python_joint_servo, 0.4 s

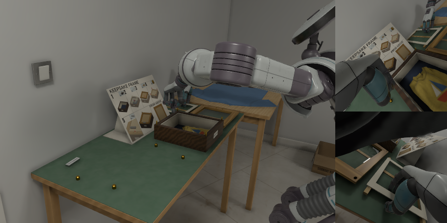R joints 105 17 -53 29 92 -92 -92, 937 -193 21, 0 1 -100, -17 99 1, 45, tips 21 25 153, 30 90 155, 6 91 155. L joints -4 110 31 125 72 -47 50, 657 332 177, 1 0 -100, -99 17 -1, 0, tips 30 -55 100, 26 -59 153, 9 -55 93. Torso joints 369. Base. Camera -117 1373 637, 58 -74 -34, -78 -62 3
right.servo_j([1.834, 0.302, -0.921, 0.514, 1.603, -1.614, -1.604])
right.gripper.move(0.045)
right.move_thumb(0.021, 0.025, 0.153)
right.move_index(0.030, 0.090, 0.155)
right.move_middle(0.006, 0.091, 0.155)
left.servo_j([-0.075, 1.925, 0.550, 2.183, 1.248, -0.824, 0.866])
left.gripper.move(0.000)
left.move_thumb(0.030, -0.055, 0.100)
left.move_index(0.026, -0.059, 0.153)
left.move_middle(0.009, -0.055, 0.093)
torso.move(0.369)
base.move(0.000, 0.000, 0.000)

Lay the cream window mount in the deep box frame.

right.servo_j([1.836, 0.302, -0.921, 0.515, 1.602, -1.617, -1.601])
right.move_middle(0.006, 0.090, 0.155)
left.move_thumb(0.029, -0.055, 0.100)
left.move_index(0.026, -0.058, 0.153)
